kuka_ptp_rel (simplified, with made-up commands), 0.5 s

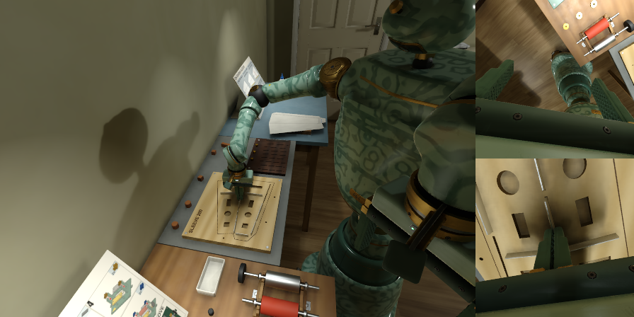R joints 59 58 -81 103 91 -87 17, 417 -305 37, 0 0 -100, 83 -55 0, 2. L joints 139 50 -113 97 160 -122 85, 451 291 443, 0 0 -100, 0 -100 0, 110. Torso joints 355. Base. Camera 678 357 762, -30 -74 -60, -90 43 -8

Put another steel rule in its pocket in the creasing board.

R: PTP_REL {A1 -0.76, A2 -0.49, A3 -0.14, A4 -0.81, A5 -0.98, A6 0.96, A7 -0.46}
R: GRIP(0.0)
